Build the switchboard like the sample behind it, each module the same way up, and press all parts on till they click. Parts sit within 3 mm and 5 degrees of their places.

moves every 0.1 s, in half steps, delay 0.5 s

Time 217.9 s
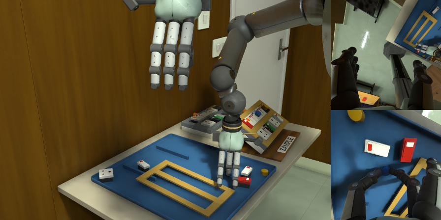C521 R550643485500600500474500403015t500482645i523591638m500515646r477593637e568539549 L506537395500600499528500596126t500576645i523426647m500426647r477426647e542455329

R484480611i500497501r500496502
R486484607i500498501r500494503
R486486607500488500500
R487486609500464500500e547474521
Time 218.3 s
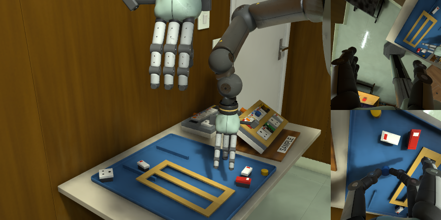C521 R547633498500600500474500403015t500482645i523582643m500515646r477588641e578529559 L506537395500600500527500596126t500576645i523426647m500426647r477426647e542455329

R491488610500446500500i500499500r500497501e535476514
R493490612500438500500e529480511
R495492609500436500500
R500494605501434501500
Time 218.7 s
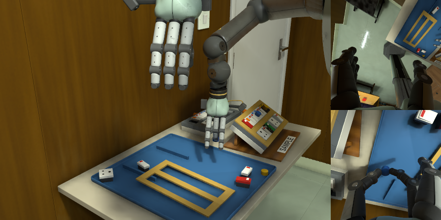C521 R542629522500600500476500403015t500482645i523578645m500515646r477582643e592524567 L506537396500600499527500596126t500576645i523426647m500426647r477426647e542455329

R503494602501434501500
R506496599503436500500
R507498598501434501500
R511500597500434500500
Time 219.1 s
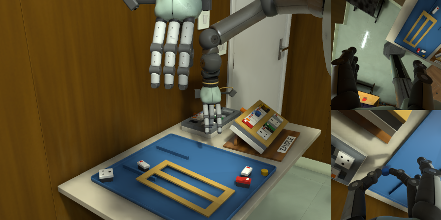C521 R540627547500600499516499401015t500482645i523577645m500515646r477578645e600519571 L506537396500600499528500596126t500576645i523426647m500426647r477426647e542455329

R513500595500434500500e489490497
R513502590501434501500
R517504583501438501500
R518506568501448501500
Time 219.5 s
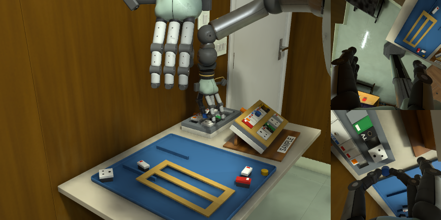C521 R540626570500600500561500421015t500482645i523577645m500515646r477578645e604517571 L506537396500600499528501596126t500576645i523426647m500426647r477426647e542455329

R513510546501464501500
R509514527501478499500
R505514511501488499500
R503508500
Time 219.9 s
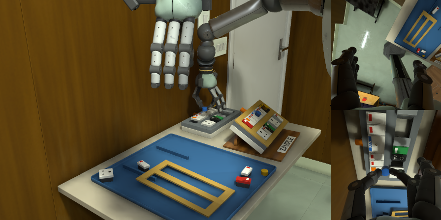C521 R542627592500600499592499460015t500482645i523577645m500515646r477578645e602516571 L506537396500600499528501596126t500576645i523426647m500426647r477426647e542455329

R503502497
R503498497501500501500
hold
R500496497
